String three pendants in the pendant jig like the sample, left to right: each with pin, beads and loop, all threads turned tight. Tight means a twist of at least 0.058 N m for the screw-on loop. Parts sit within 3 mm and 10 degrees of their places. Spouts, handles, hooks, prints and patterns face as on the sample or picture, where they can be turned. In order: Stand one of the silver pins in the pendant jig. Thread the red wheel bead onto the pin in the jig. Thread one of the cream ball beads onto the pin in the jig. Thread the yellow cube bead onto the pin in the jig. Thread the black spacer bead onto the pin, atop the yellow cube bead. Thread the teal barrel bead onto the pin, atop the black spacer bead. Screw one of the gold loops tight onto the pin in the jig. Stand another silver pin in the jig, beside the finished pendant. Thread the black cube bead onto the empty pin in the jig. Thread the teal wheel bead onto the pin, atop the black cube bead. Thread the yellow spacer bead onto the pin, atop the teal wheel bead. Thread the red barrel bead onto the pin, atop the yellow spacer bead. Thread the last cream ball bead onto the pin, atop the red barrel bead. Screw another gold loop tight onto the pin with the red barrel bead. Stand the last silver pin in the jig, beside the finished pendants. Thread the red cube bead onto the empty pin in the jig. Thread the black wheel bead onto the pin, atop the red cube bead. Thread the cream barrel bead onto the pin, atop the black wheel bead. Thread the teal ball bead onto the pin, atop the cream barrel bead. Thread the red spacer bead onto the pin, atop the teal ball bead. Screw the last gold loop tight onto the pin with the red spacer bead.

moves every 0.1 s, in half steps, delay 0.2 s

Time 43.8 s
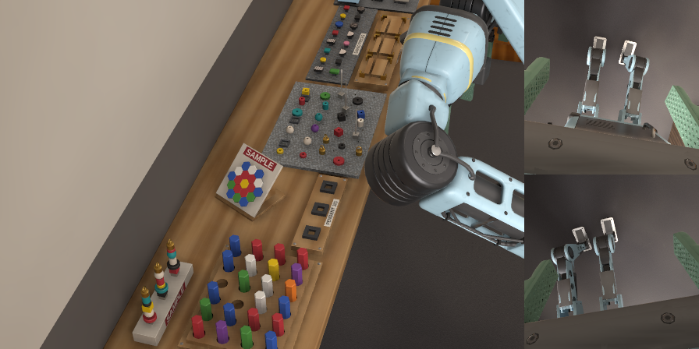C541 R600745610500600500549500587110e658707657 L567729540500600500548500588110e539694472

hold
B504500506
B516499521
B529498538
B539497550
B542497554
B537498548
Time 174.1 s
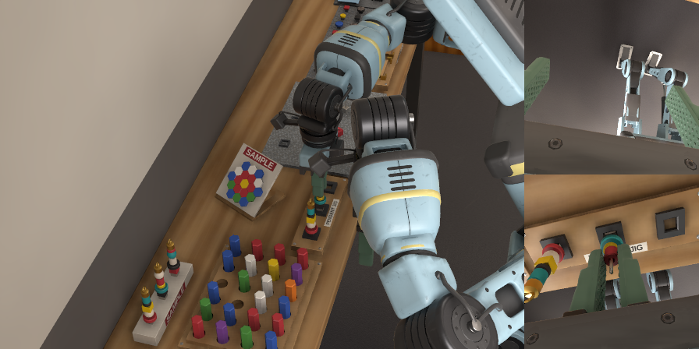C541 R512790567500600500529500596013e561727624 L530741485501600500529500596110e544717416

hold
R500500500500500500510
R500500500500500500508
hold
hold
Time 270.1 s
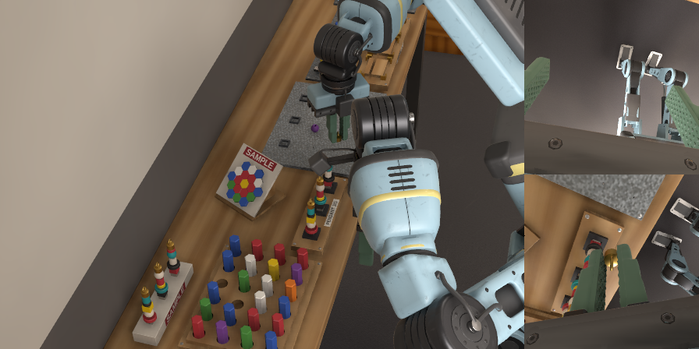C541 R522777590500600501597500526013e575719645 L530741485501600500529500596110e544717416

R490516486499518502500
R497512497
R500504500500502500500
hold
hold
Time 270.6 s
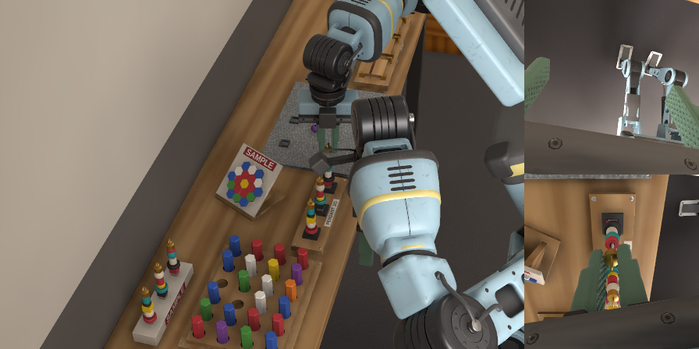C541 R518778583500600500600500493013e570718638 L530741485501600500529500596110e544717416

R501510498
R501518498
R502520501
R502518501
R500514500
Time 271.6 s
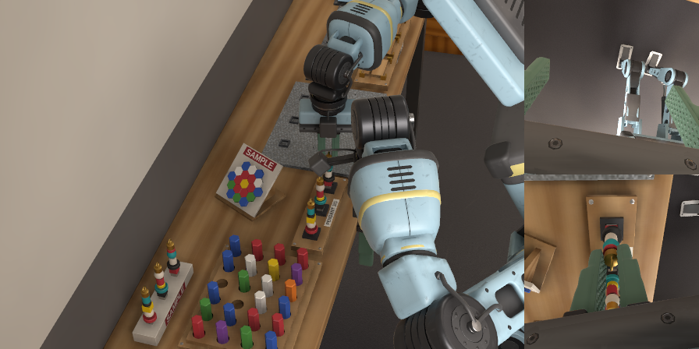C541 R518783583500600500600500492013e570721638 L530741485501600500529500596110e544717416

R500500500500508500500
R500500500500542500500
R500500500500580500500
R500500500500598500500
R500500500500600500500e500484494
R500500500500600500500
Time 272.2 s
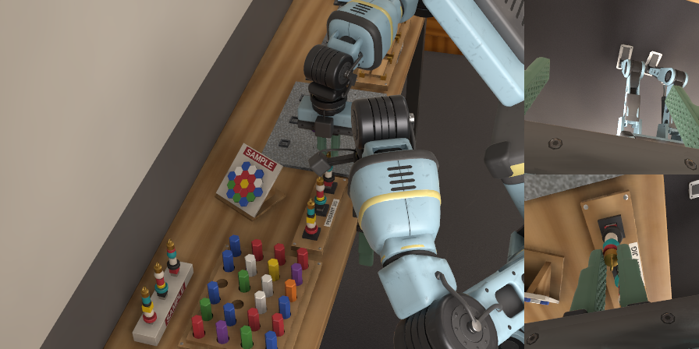C541 R518783583500600500592500462013e570721638 L530741485501600500529500596110e544717416

R500500500500600500500
R500500500500602500500
R499500502500602500500e502482494
R499500502500602500500
R500500500502600501500
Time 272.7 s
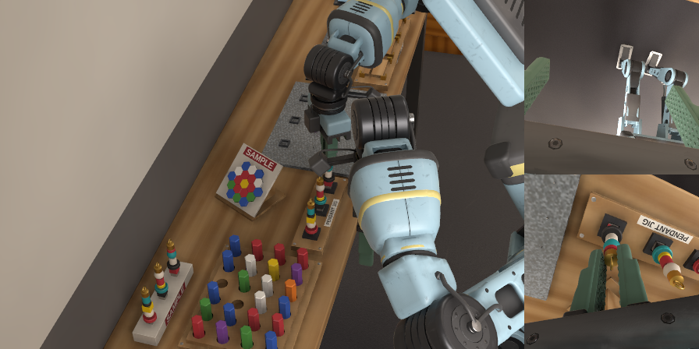C541 R518783583500600500521500402013e570717637 L530741485501600500529500596110e544717416

R498500499503600499500
R497500501501600498500e501480490
R499500502500602500500
R500500500502602501500
R500500500502602501500
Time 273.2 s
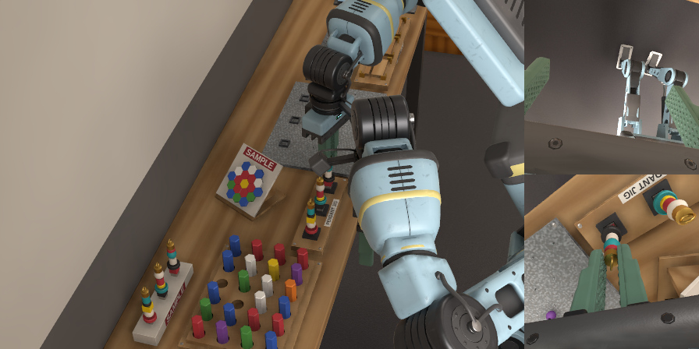C541 R518783583500600500432500427013e571712635 L530741485501600500529500596110e544717416

R500500500500600500500
R499500502500600500500
R499500502500594500500e506476489
R500500500500560500500
R500500500502522501500
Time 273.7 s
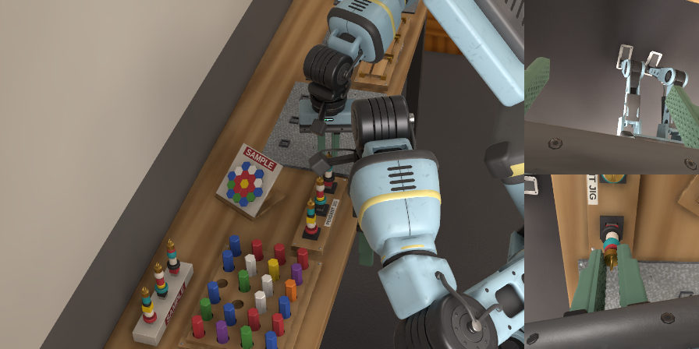C541 R518783583500600500401500514013e571708633 L530741485501600500529500596110e544717416

hold
hold
R499500502500500500510
hold
hold
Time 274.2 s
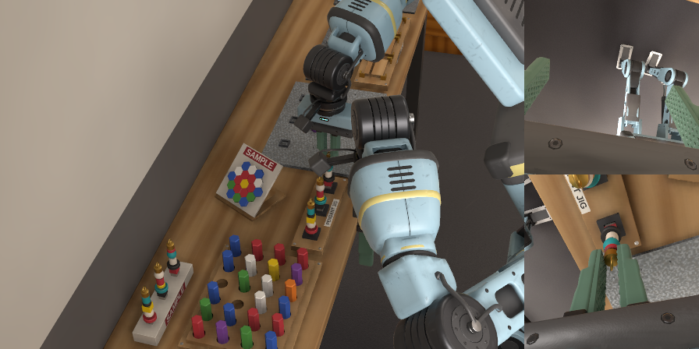C541 R518783583500600500408500540013e572705632 L530741485501600500529500596110e544717416

hold
R501500498500492500500
R501500498500454500500
R500500500500414500500
R500502500500396500500
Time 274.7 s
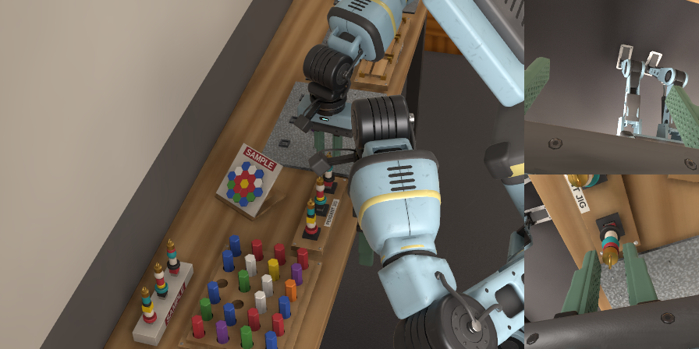C541 R518783583500600500407500538023e572706632 L530741485501600500529500596110e544717416

R500500500500392500500
R500500500500392500500e498516508
R500500500500392500500
R500500500500392500500
R500500500498394499500
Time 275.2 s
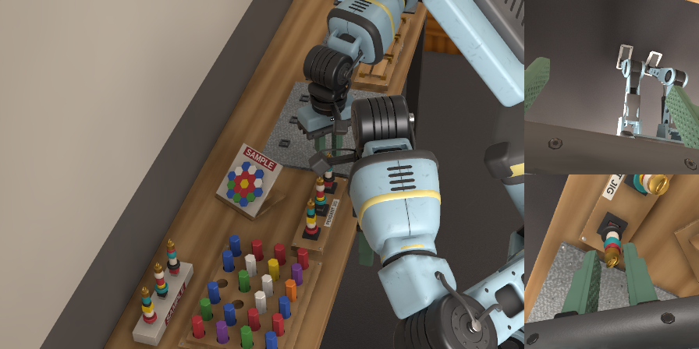C541 R518783583500600500415500448023e571711635 L530741485501600500529500596110e544717416

R500500500500392500500
R500500500499392502500e499510504
R500500500500392500500
R500500500500392500500
R500500500498392499500
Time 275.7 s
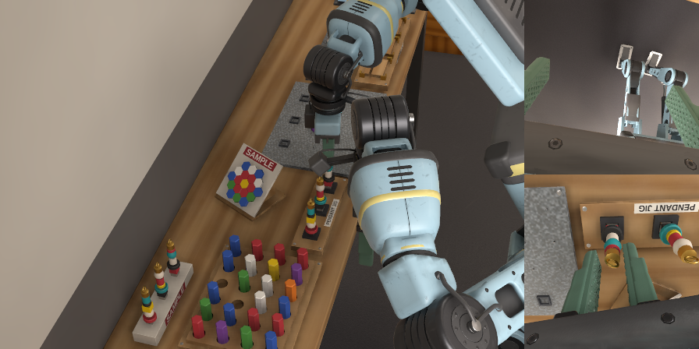C541 R518783583500600500501500400023e570716637 L530741485501600500529500596110e544717416

R500500500500392500500
R500500500499392502500e497510501
R500502500500392500500
R500500500500392500500
R501500498500392500500
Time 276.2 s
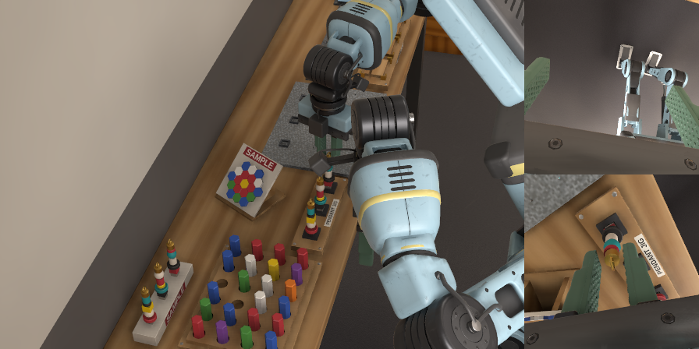C541 R518783583500600500586500449023e570720638 L530741485501600500529500596110e544717416

R500500500500392500500e498506499
R500500500500392500500
R500500500500392500500
R500500500498392499500
R500500500498392499500e499508502
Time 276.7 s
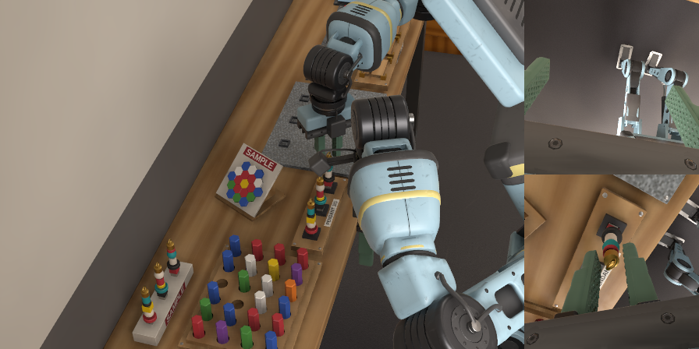C541 R518783583500600501588500547023e569723638 L530741485501600500529500596110e544717416

R500500500499392502500
R500500500499394502500
R500502500500392500500
R500500500500392500500e497504497
R500500500500400500500
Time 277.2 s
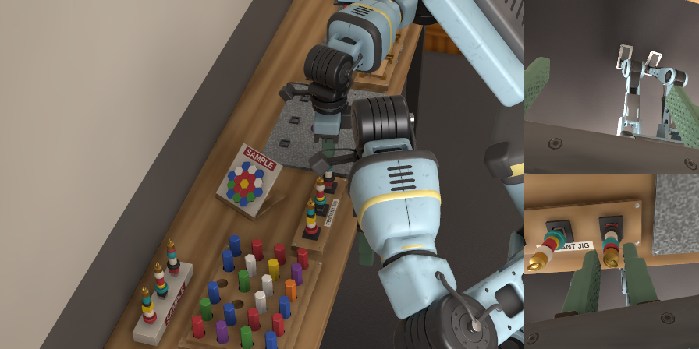C541 R518783583500600500505500600023e569726639 L530741485501600500529500596110e544717416

R500500500500436500500
hold
hold
hold
R500500500500500500477
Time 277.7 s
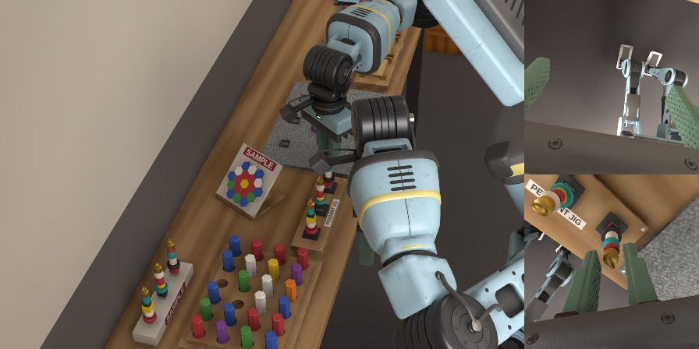C541 R518783583500600500440500580023e569728639 L530741485501600500529500596110e544717416

hold
hold
hold
R500500500500524500500
R500500500500568500500
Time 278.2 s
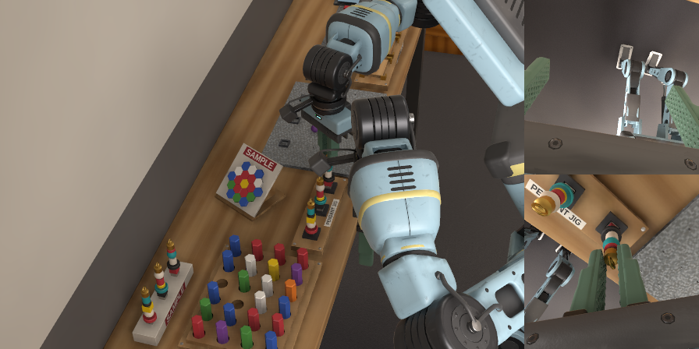C541 R518783583500600500440500580013e569728639 L530741485501600500529500596110e544717416

R500500500500598500500
R500500500502608501500e501486498
R500500500500608500500
R500500500500606500500
R500500500500608500500
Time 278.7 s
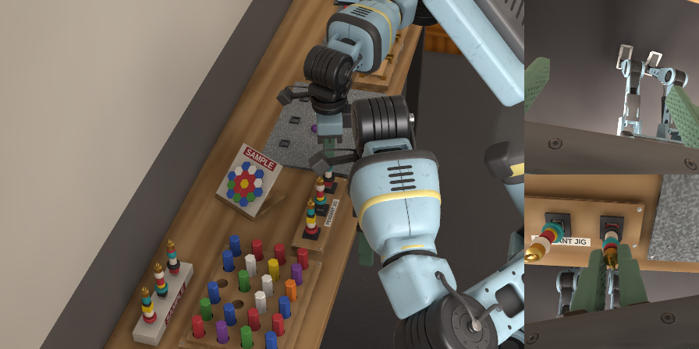C541 R518783583500600500511500599013e569726639 L530741485501600500529500596110e544717416

R500500500501608498500e501486496
R500500500501608498500
R500500500500608500500
R500500500500608500500
R500500500501606498500e501486496
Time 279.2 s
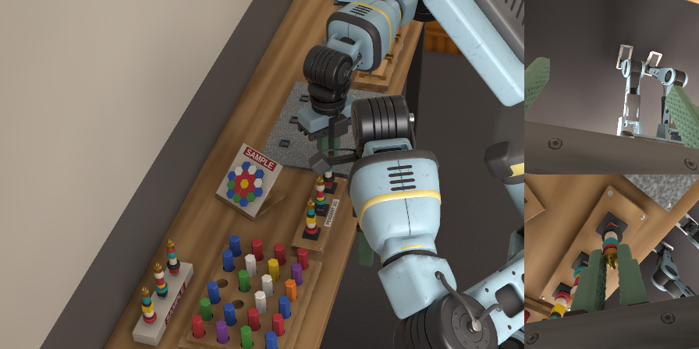C541 R518783582500600500591500542013e569723638 L530741485501600500529500596110e544717416

R500500500501608498500
R500500500502608501500
R500500500502608501500
R499500502500608500500e503482497
R499500502500608500500
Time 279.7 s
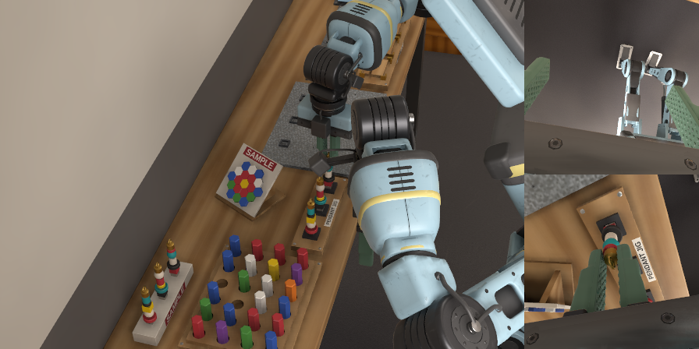C541 R518783582500600500583501445013e570721638 L530741485501600500529500596110e544717416

R500500500501608498500
R500500500501608498500
R500500500500608500500
R500500500500608500500e502482494
R500500500500606500500
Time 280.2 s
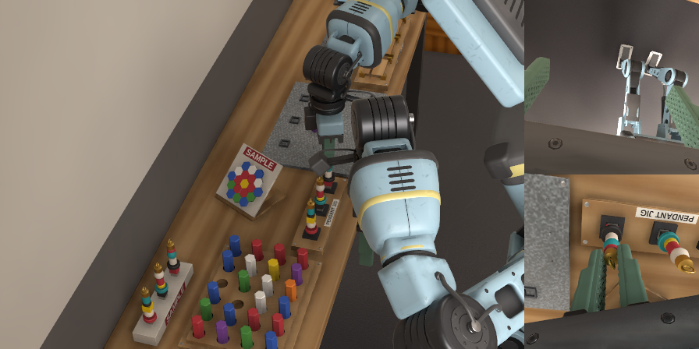C541 R518783583500600500495500400013e570717637 L530741485501600500529500596110e544717416

R500500500500608500500
R500500500500608500500e503478490
R500500500500608500500
R500500500500608500500
R500500500500606500500
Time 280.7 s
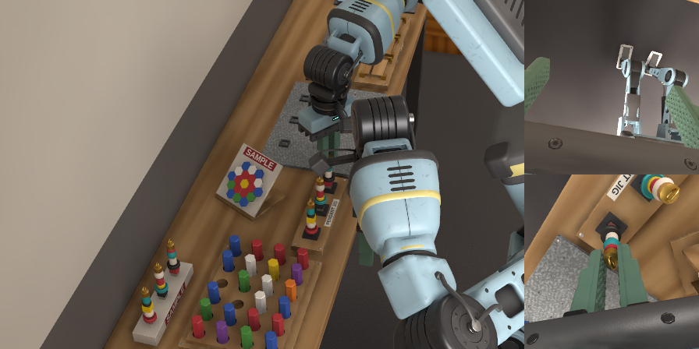C541 R518784583500600500412500453013e571712635 L530741485501600500529500596110e544717416

R499500502500606500500
R499500502500584500500
R500500500500540500500
R498500499500510500500
hold
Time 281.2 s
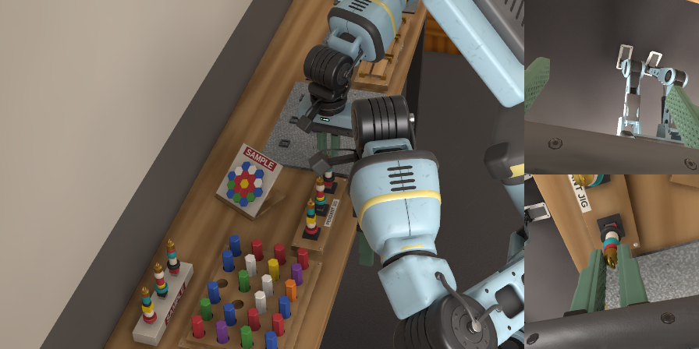C541 R518784583500600500407500538013e572707633 L530741485501600500529500596110e544717416

hold
R500500500
R500500500502500501510
hold
hold
hold
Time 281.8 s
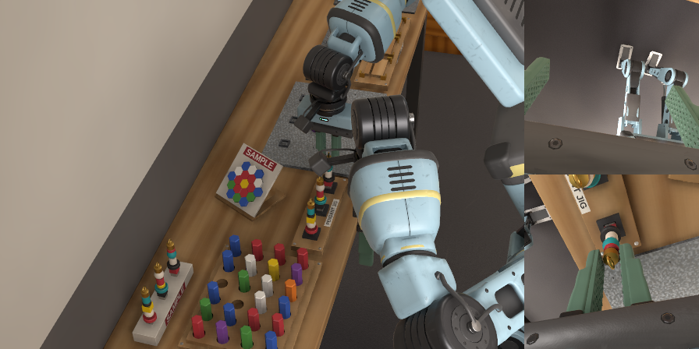C541 R518783583500600500408500539023e571707632 L530741485501600500529500596110e544717416

R500500500500474500500
R500500500500432500500e500508506
R500500500500402500500
R500500500498392499500
R500502500498392499500
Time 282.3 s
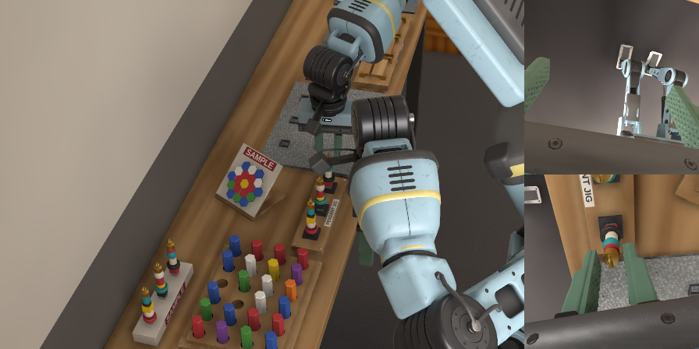C541 R518783583500600501400500506023e571708633 L530741485501600500529500596110e544717416

R499500502500394500500
R500500500500394500500e498514506
R501500498499392502500
R500500500499390502500
R500500500500392500500
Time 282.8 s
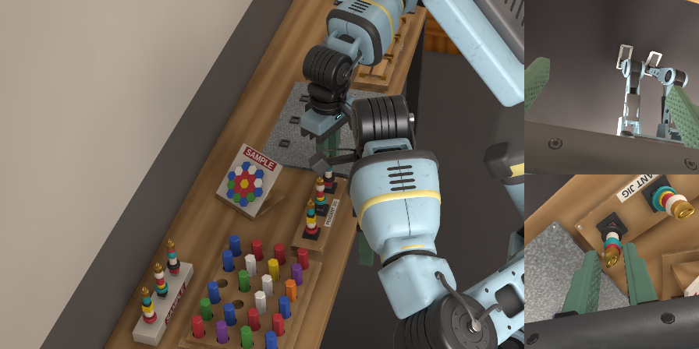C541 R518783583500600500443500418023e570714636 L530741485501600500529500596110e544717416

R500500500500392500500e499512504
R500500500500392500500
R500500500500392500500
R500500500500392500500
R500500500500392500500e499506502
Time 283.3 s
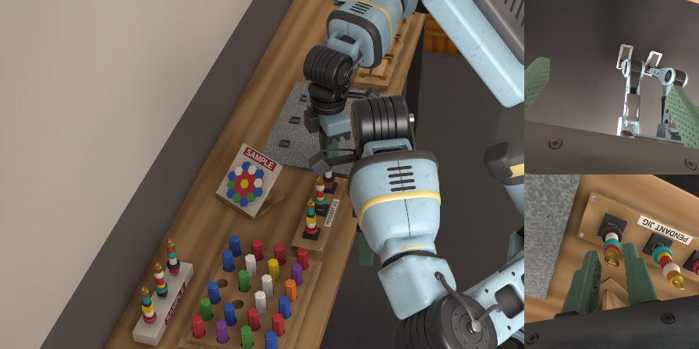C541 R518783583500600500542500409023e570718637 L530741485501600500529500596110e544717416

R500502500500392500500
R500500500500392500500
R500500500498392499500
R500500500498392499500
R500500500499392502500e499508502
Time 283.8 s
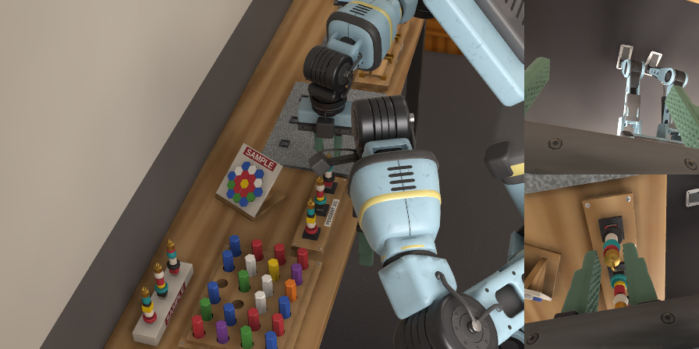C541 R518783583500600500599500489023e570721638 L530741485501600500529500596110e544717416

R501500498499392502500
R500500500500392500500
R500500500500392500500
R500500500500392500500e498504499
R500500500500392500500
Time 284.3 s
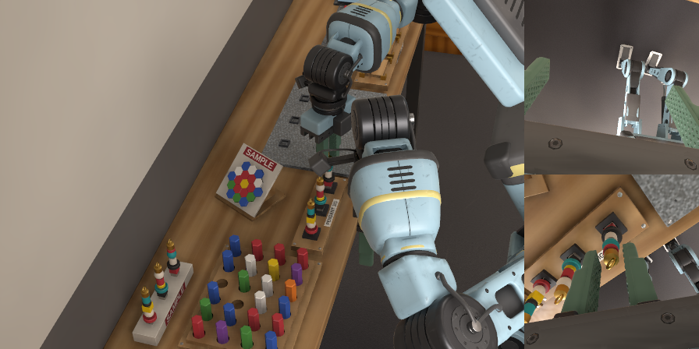C541 R518784583500600500561500579023e569725639 L530741485501600500529500596110e544717416

R500500500500392500500
R500502500500392500500
R500500500500392500500e500502500
R500500500500416500500
R500500500500460500500
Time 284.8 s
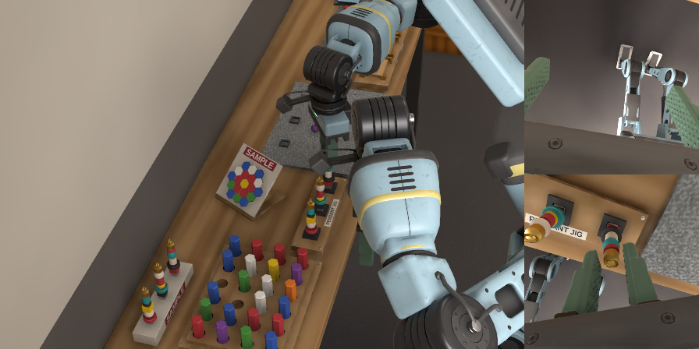C541 R518784583500600500464500593023e569727639 L530741485501600500529500596110e544717416

R500502500500490500500
hold
hold
R500500500500502500477
hold
hold
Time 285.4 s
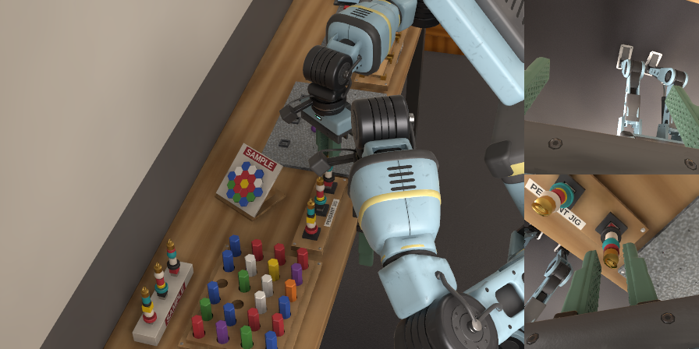C541 R518784583500600500439500579023e569727639 L530741485501600500529500596110e544717416

hold
R500500500500524500500
R500500500500568500500
R500500500500598500500
R500500500500606500500
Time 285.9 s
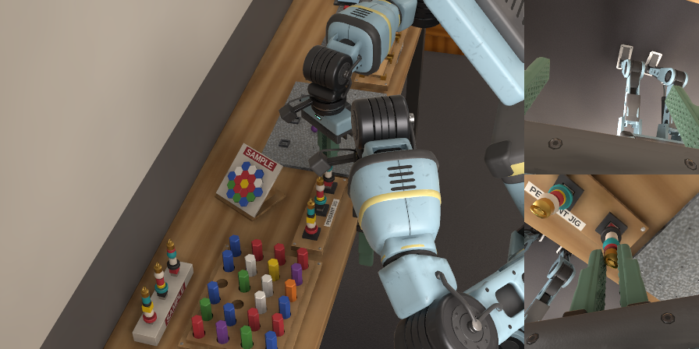C541 R518784583500600500446500584013e569727639 L530741485501600500529500596110e544717416

R500500500500608500500e502486501
R500500500500608500500
R500500500500608500500
R500500500500610500500
R500500500500608500500
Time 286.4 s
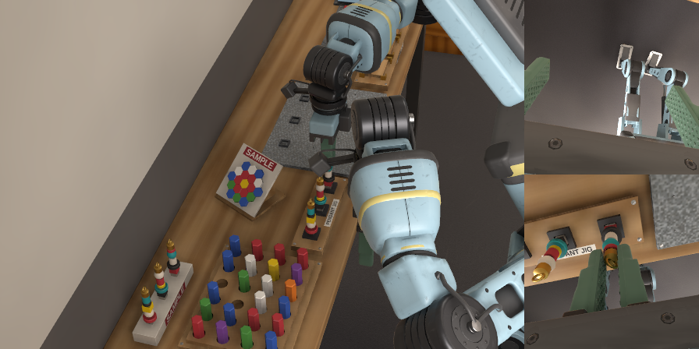C541 R518784583500600500539500592013e569725639 L530741485501600500529500596110e544717416

R500500500500608500500e499488496
R500500500500608500500
R500500500500608500500
R500500500500608500500e501484496
R500500500501608498500
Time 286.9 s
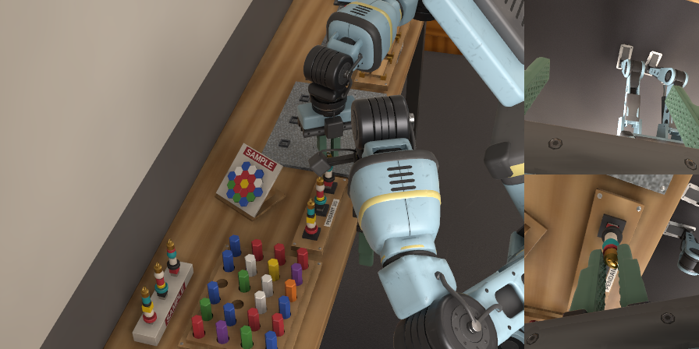C541 R518784583500600500599500513013e570723638 L530741485501600500529500596110e544717416

R500500500501608498500
R500500500502608501500
R500500500502608501500e502480494
R499500502500608500500
R499500502500610500500
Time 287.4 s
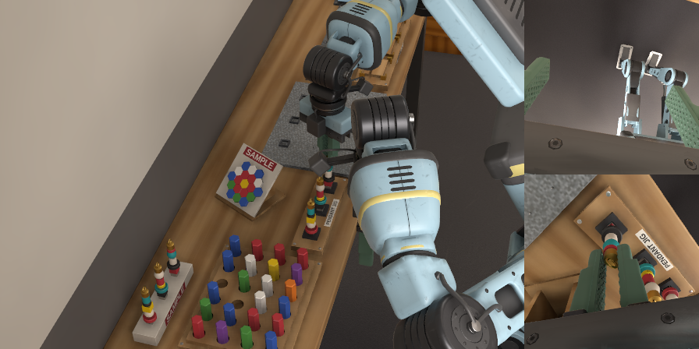C541 R518784582500600500562500422013e570720638 L530741485501600500529500596110e544717416

R499500502500608500500
R500500500501608498500
R500500500501608498500e499482489
R500500500502608501500
R500500500502608501500
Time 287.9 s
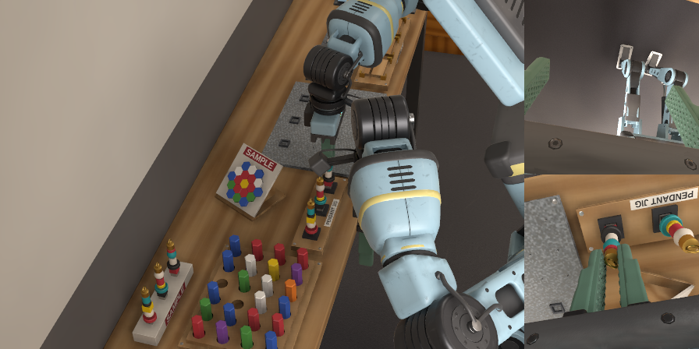C541 R518784583500600500465500406013e570716637 L530741485501600500529500596110e544717416

R500500500500608500500
R499500502500608500500e503478490
R499500502500608500500
R500500500500608500500
R500500500500584500500
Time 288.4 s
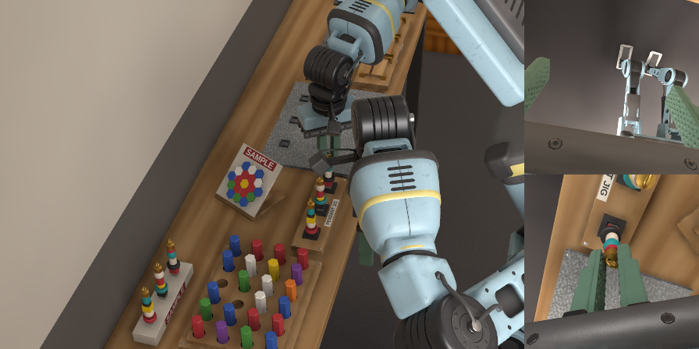C541 R518784583500600500402500481013e571710634 L530741485501600500529500596110e544717416

R500500500500540500500
R500500500500510500500
hold
hold
R500500500500498500510
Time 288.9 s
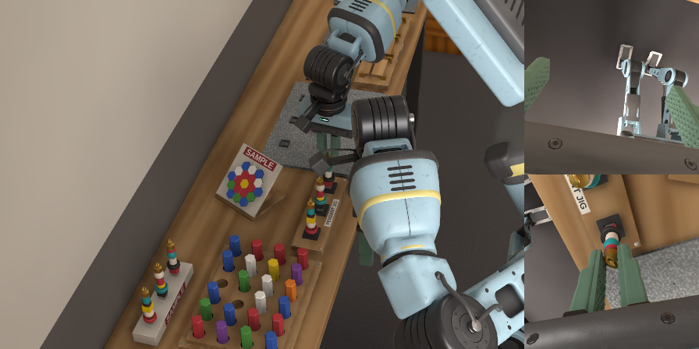C541 R518784583500600500408500539013e571707633 L530741485501600500529500596110e544717416

hold
hold
hold
R500500500500476500500
R500500500500434500500
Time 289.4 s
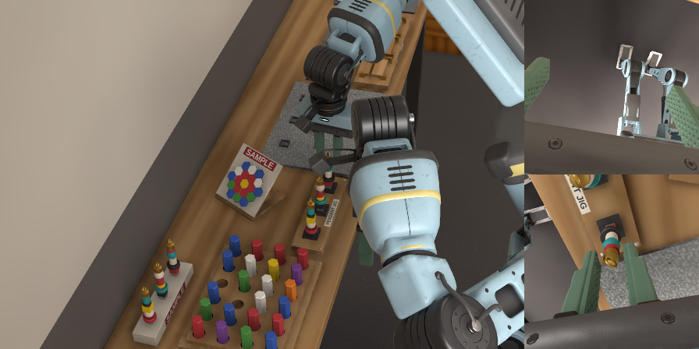C541 R518784583500600500408500539023e571707633 L530741485501600500529500596110e544717416

R500500500500406500500e498512506
R500500500500396500500
R500500500500394500500
R500500500500394500500
R499500502500394500500
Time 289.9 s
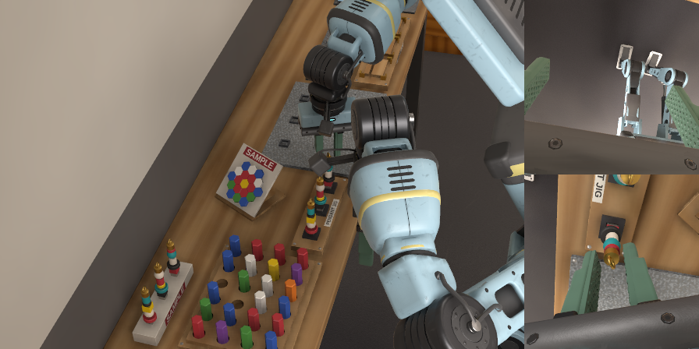C541 R518784583500600500403500477023e571710634 L530741485501600500529500596110e544717416

R500500500500394500500
R500500500499394502500e500512506
R500500500499394502500
R500500500500394500500
R500502500500394500500
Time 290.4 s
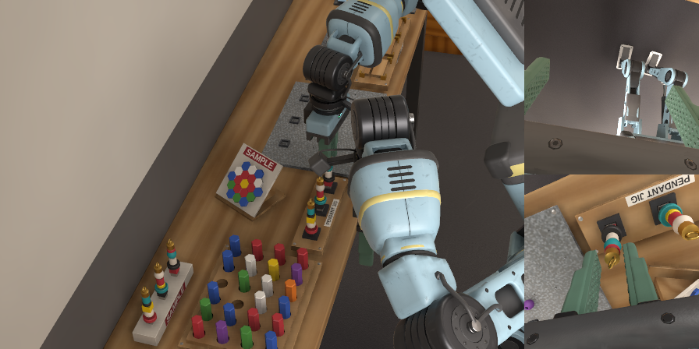C541 R518784583500600500467500405023e570716636 L530741485501600500529500596110e544717416

R500500500500394500500e497510501
R500500500500396500500
R501500498500396500500
R500502500500394500500
R500500500500392500500e499508502
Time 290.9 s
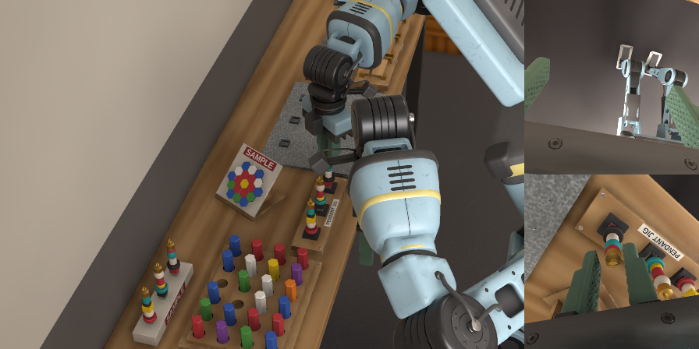C541 R518783583500600500563500422023e570719637 L530741485501600500529500596110e544717416

R500500500498394499500
R501498498498396499500
R500500500499396502500
R500500500499394502500e499508502
R500500500500394500500
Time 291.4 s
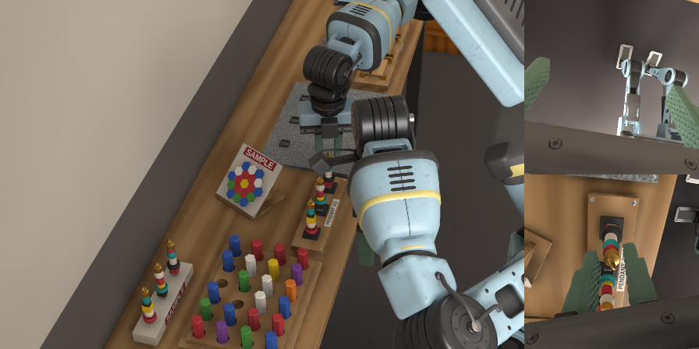C541 R518784582500600500599500511023e569723638 L530741485501600500529500596110e544717416

R500500500500394500500
R500502500500394500500e498506499
R500500500500394500500
R500500500500394500500
R500500500500420500500
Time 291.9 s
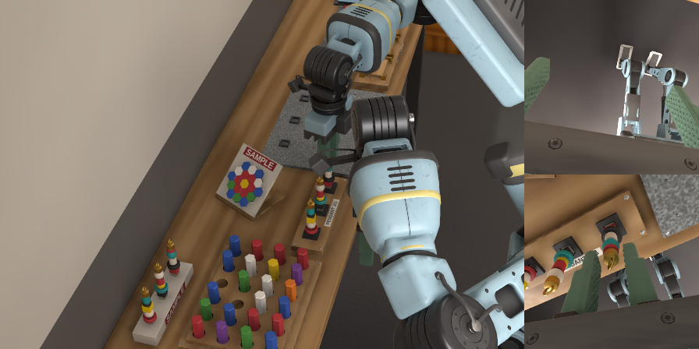C541 R518784583500600500543500590023e569726639 L530741485501600500529500596110e544717416

R500500500500462500500
hold
hold
hold
R500500500500500500477
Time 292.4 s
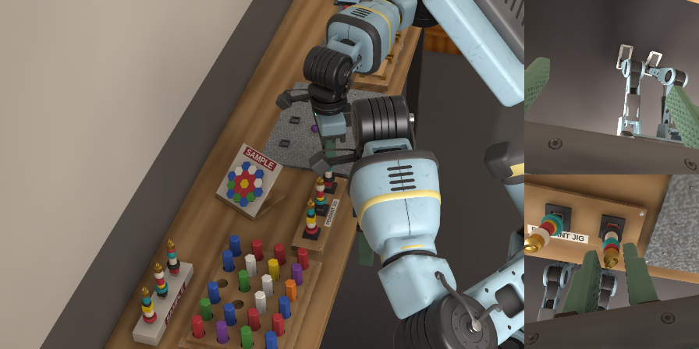C541 R518784583500600500487500599023e569727639 L530741485501600500529500596110e544717416

hold
hold
hold
R500500500500524500500
R500500500500568500500
